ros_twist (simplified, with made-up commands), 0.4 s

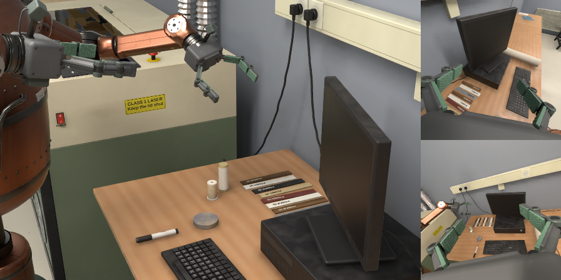R 474 -103 681, 54 81 -25, 83 -56 -2, 138. L 546 467 435, 77 -38 -51, -52 -84 -17, 138. Camera 983 -1059 994, -30 86 -41, 95 31 -3

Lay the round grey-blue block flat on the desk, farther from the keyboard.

right_twist: {linear: {x: 0.000, y: 0.000, z: 0.000}, angular: {x: 0.00, y: 0.00, z: 0.00}}
right_gripper: {position: 0.138}
left_twist: {linear: {x: 0.033, y: -0.119, z: -0.136}, angular: {x: -0.41, y: -0.13, z: 0.08}}
left_gripper: {position: 0.138}
